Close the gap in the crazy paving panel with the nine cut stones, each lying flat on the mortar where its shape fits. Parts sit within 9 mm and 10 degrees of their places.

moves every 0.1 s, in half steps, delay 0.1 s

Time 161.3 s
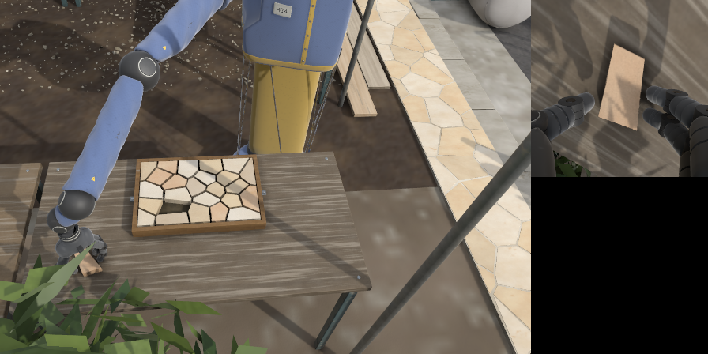C552 R375832415500600501573499569060t500458676i515541678m485541678e421712513

Rt500505500i500495500m500495500
Rt500505500i500495500m500494500
Rt500505500i500495500m500499500
Rt500501500i500499500m500499500
Rt500507498i500495498m500494498
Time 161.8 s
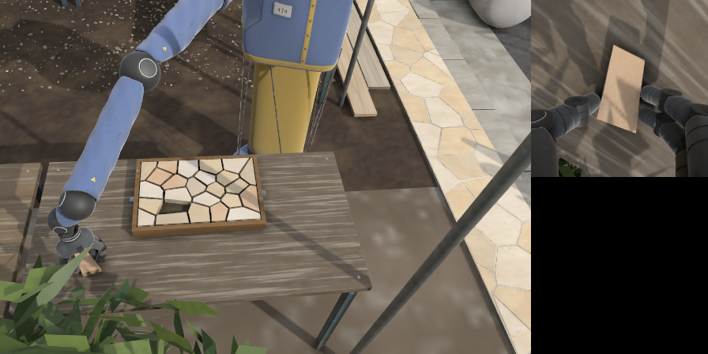C552 R375833415500600501573499569047t500465677i515535678m485535679e421713514

R505498509t500514496i500489497m500487497
Rt500520494i500485496m500483496
hold
Ri500485496
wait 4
R503494512
R504494515
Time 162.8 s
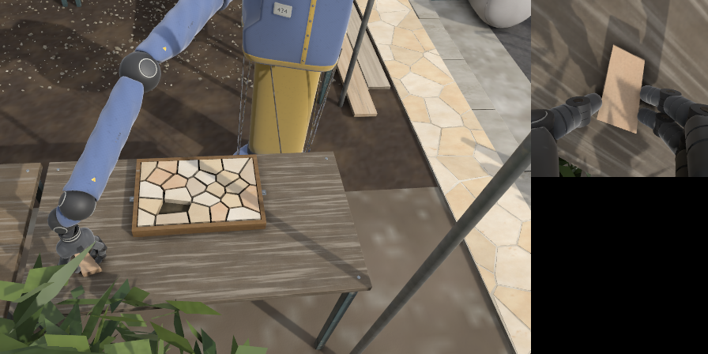C552 R375833415500600501573499569044t500467676i515534677m485534678e421713514

hold
hold
hold
R509472510500504500500
R511450514499508502500
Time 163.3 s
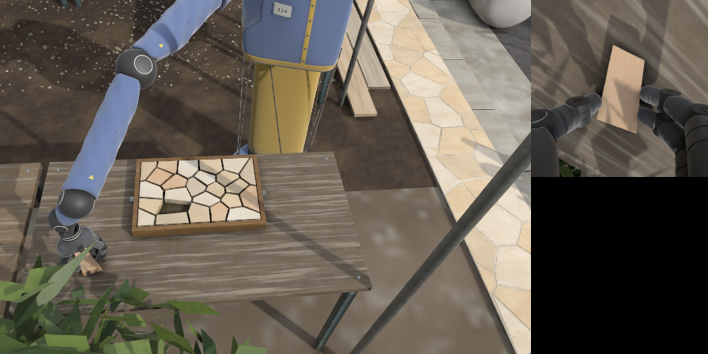C552 R375833416500600501573499569044t500467676i515534677m485534678e418711515

R519438526499520502500
R531446535499528502500
R540456539499534502500
R542466538499538502500
R541474537499538502500
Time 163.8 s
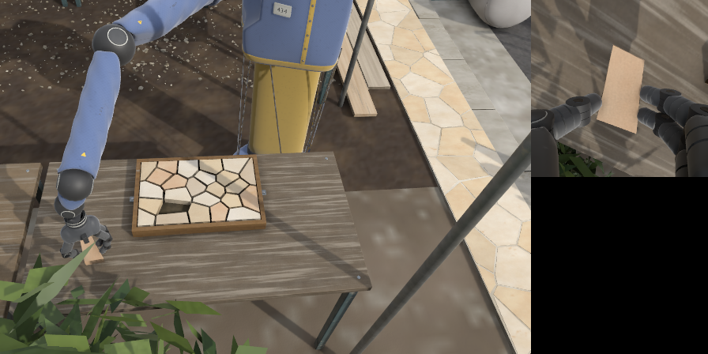C552 R381822421498600499584502554044t500467676i515534677m485534678e401697525

R541478535499538502500
R541480535499538502500
R541480535498538504500
R541480537498538504500
R543482536497536501500
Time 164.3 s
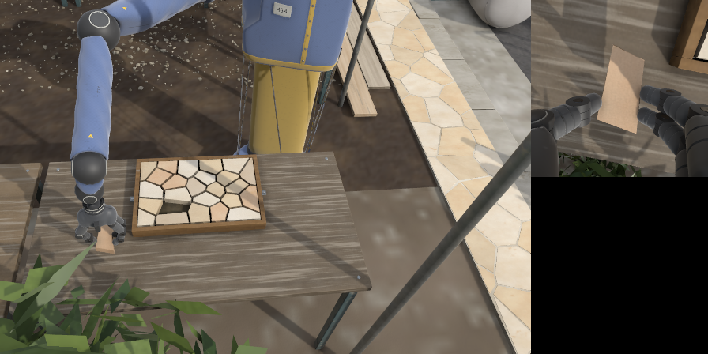C552 R391817430494600499597506522044t500467676i515534677m485534678e390693534

R541486537497536501500
R541488537497538501500
R541488535497538503500e489502510
R541488535497538503500
R541488535497536503500
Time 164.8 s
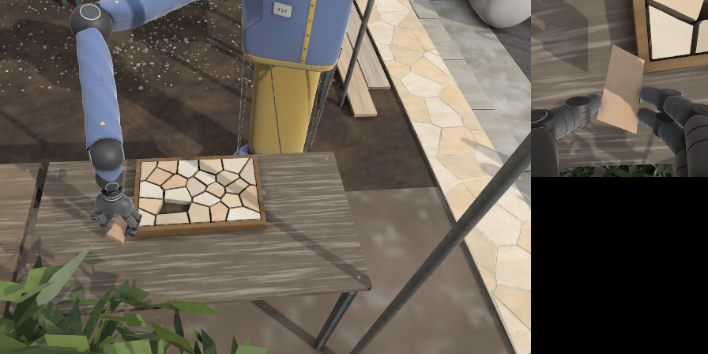C552 R401815439491600498599509488044t500467676i515534677m485534678e383693541

R541492537497536501500
R541492535496536500500
R539490535495538502500e496492505
R539490535495538502500
R541490535495538502500
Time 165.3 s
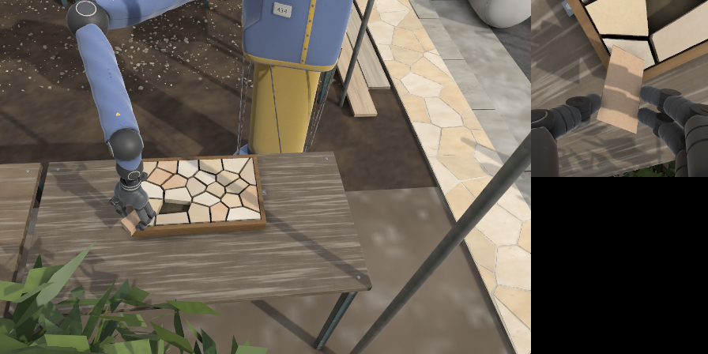C552 R411814448488599497589509455044t500467676i515534677m485534678e380693544

R541496537496536500500
R541496535496536500500
R541494535495536502500
R541492535495538502500
R541494535495538502500
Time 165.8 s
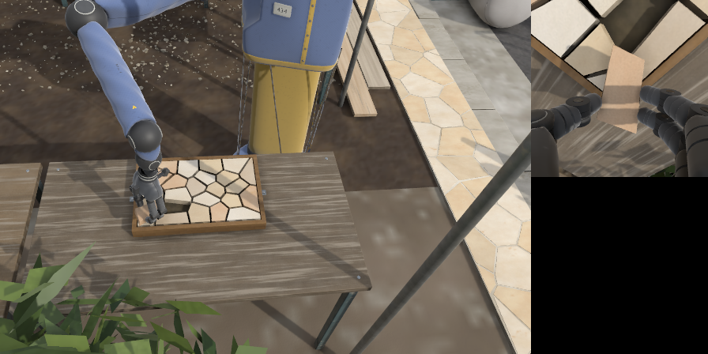C552 R421813457485599496569508428044t500467676i515534677m485534678e378694546

R541496535493538501500
R541498535493536501500
R541498537493536501500
R541498537493536501500
R541500535493536501500
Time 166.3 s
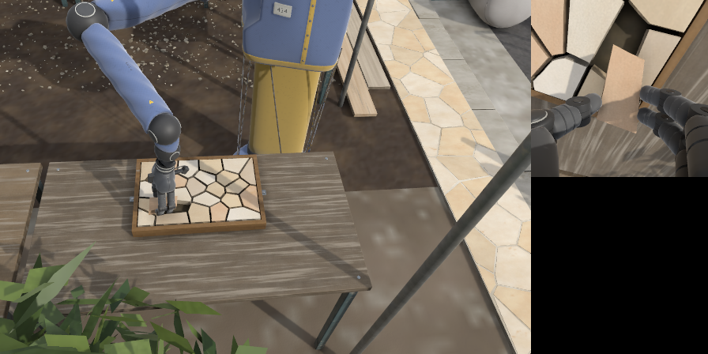C552 R430813466481598495541503409044t500467676i515534677m485534678e379697546

R535502530493532501500
R529502524496526500500
R521506518497518501500
R513510510499510502500
R506508507500504500500
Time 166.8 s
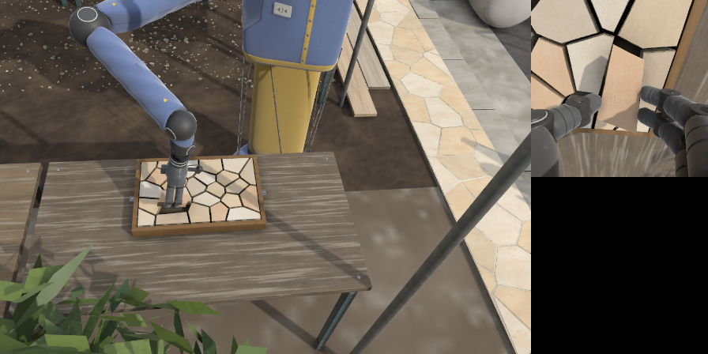C552 R438815473479598495516498401044t500467676i515534677m485534678e380699544

hold
hold
hold
hold
hold
R501496498
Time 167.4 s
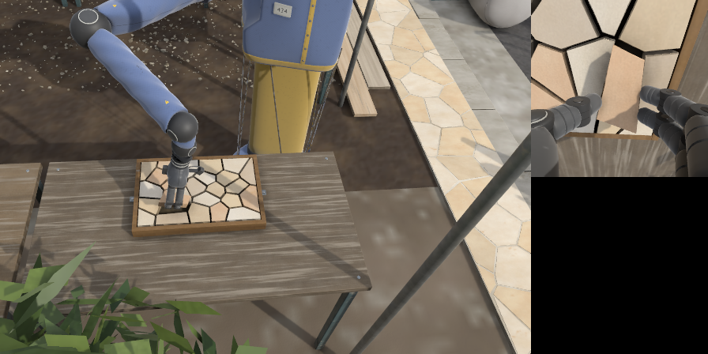C552 R439816473479598495514498401044t500467676i515534677m485534678e380700544

R502496496
hold
hold
R502494501
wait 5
R501500503498502499500e500494500
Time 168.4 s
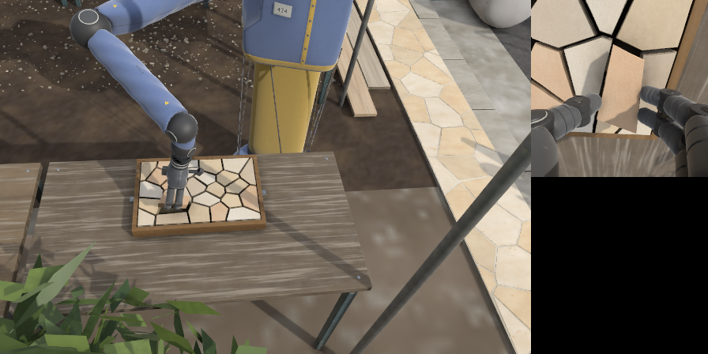C552 R438816473479598495514498401044t500467676i515534677m485534678e381700544

R501502503e501486498
R502504501e501488498
R502506501e504492495
R502506501e504490495
R503506503e504490495
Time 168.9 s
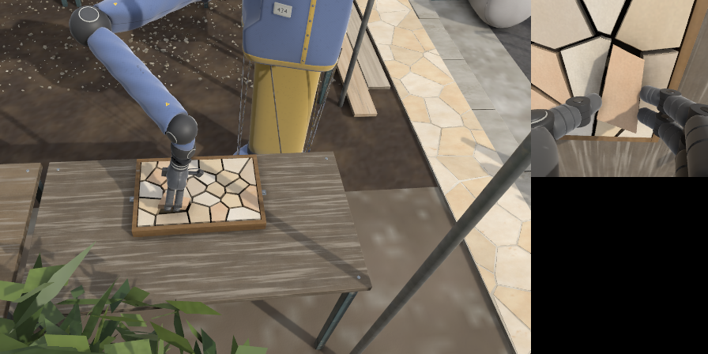C552 R438819472479598495513498401044t500467676i515534677m485534678e381697543

R504506502e505484493
R504506502e505486493
R502506501e502488494
R501504503e503488493
R501506503e505492493
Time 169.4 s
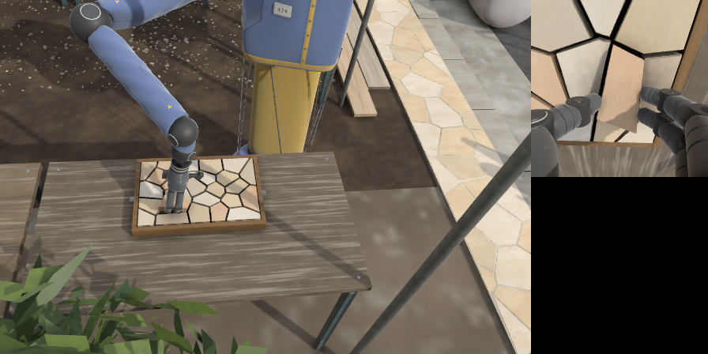C552 R438821472479598495514497401044t500467676i515534677m485534678e383693541

R503506503e505494493
R502504501e504496495
R502500501e502504496
R504500502e501506498
R503500503
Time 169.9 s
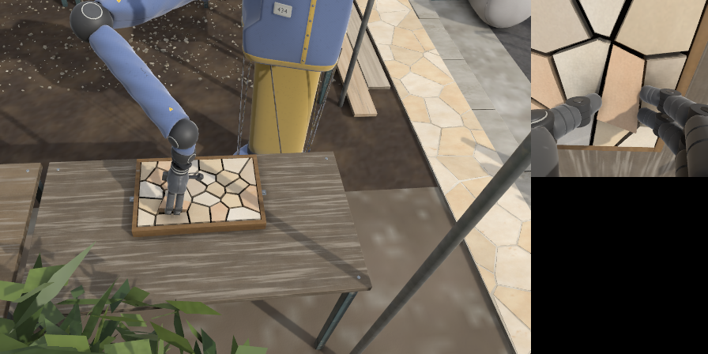C552 R438824472479598495513498401044t500467676i515534677m485534678e384691540

R504500502
R502500501
R502500501
Rt500520494i500486497
R502496501
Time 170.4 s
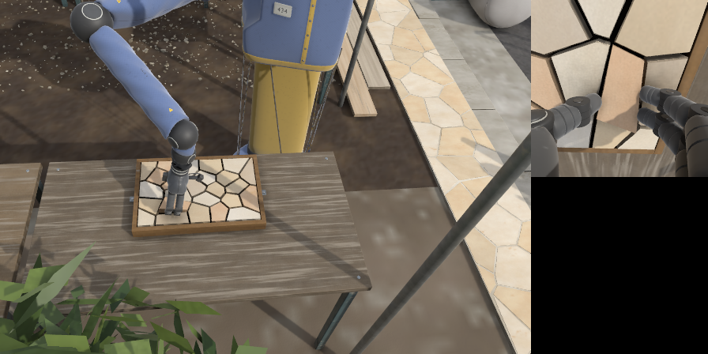C552 R438825472479598494514497401044t500467676i515533677m485534678e384692540

hold
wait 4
Rt500514496i500490498m500489497
Rt500504499i500497499m500497499
R503498503t500499500i500501500m500501500
Rt500498500i500502500m500502500
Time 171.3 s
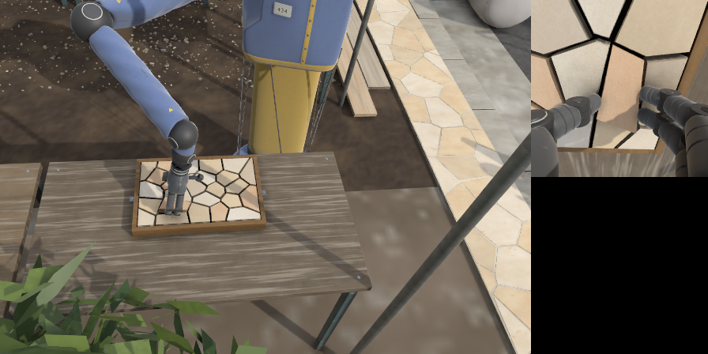C552 R438825472479598495514497401045t500466676i515533677m485534678e384692540

Rt500497500i500504500m500504500
Rt500495500i500505500m500505500
Ri500505500
R502496501i500505501
hold
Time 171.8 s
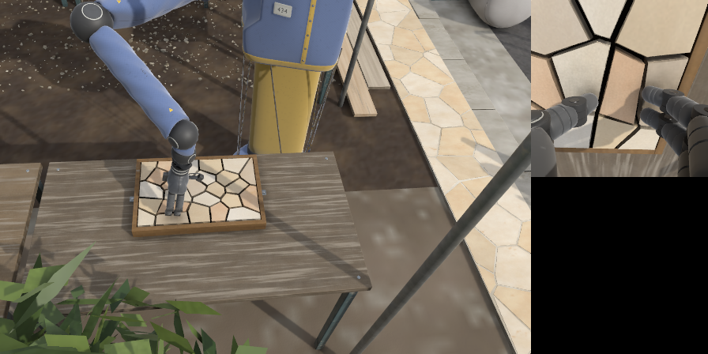C552 R438825473479598495513497401053t500462676i515537677m485538678e384692540

hold
R502494501t500499500i500503500
R502476501t500490500i500513500m500509500
R501454503t500482500i500520500m500518500
R505428504t500475500i500523500m500524500
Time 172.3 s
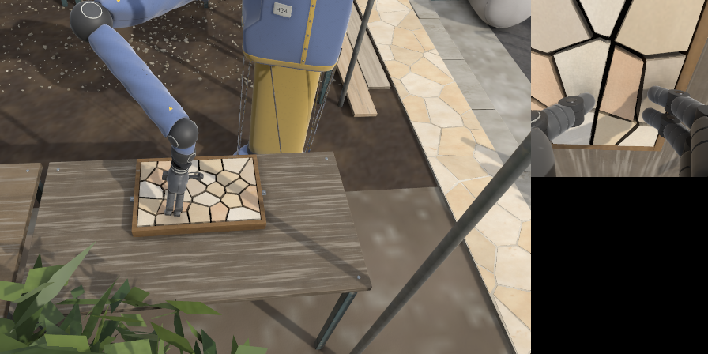C552 R438822472479598495514497401068t500455676i515547678m485544678e384691540

R506412507498500499500t500475500i500523500m500526500e489458515
R513396515494500498500t500473500i500525500m500527500e479448528
R521392527491500496500t500474500i500520501m500527500e473452538
R534394543486498496500i500511501e467458547
R543404558481498494500t500494500i500509499e464466554
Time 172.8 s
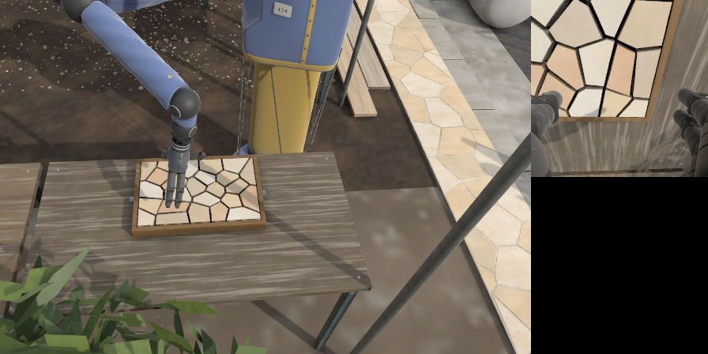C552 R441798476482598489514491401150t500413677i515584679m485587679e379680546

R555418570475498491500t500497500e458474562
R561434576472496490500i500504499e460486561
R558452573474496491500e471472551
R549466563478498490500e481472540
R538476547485498494500e483486530
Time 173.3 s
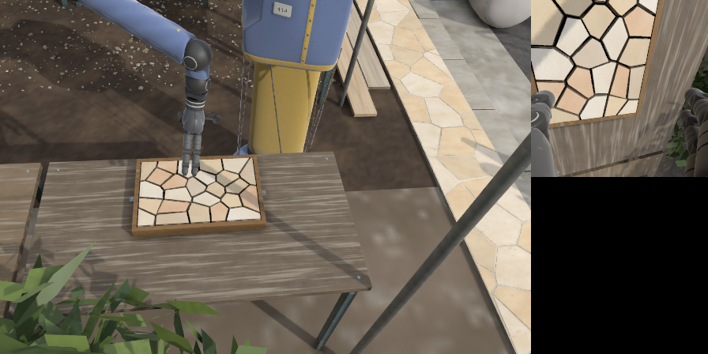C552 R453781492488594468515470406152t500408677i515591678m485591678e370671560

R526482531491498496500e483502523
R513490515e489502515
hold
R503498503501500498500
hold
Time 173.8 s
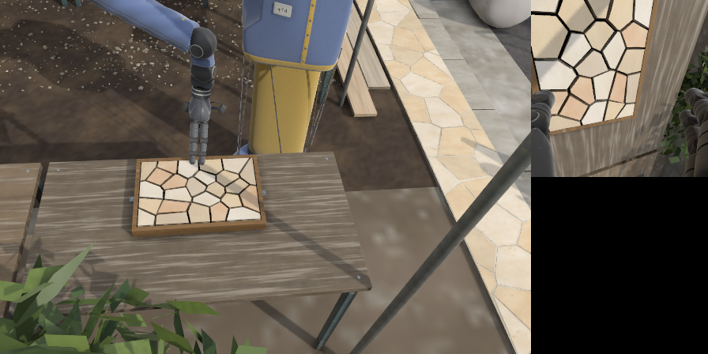C552 R459778498492591460515462409152t500408677i515591678m485591678e369668563

R503498503500500500500
hold
hold
hold
hold
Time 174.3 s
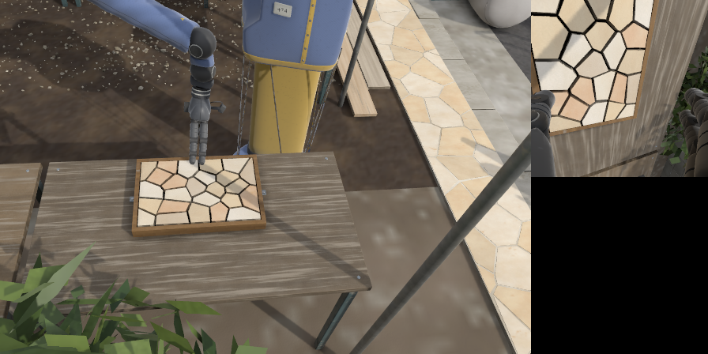C552 R459778498492591460515462409152t500408677i515591678m485591678e369668563

hold
hold
hold
hold
hold
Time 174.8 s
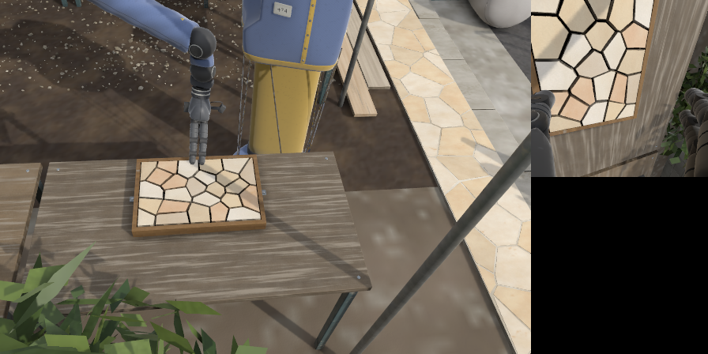C552 R459778498492591460515462409152t500408677i515591678m485591678e369668563

done
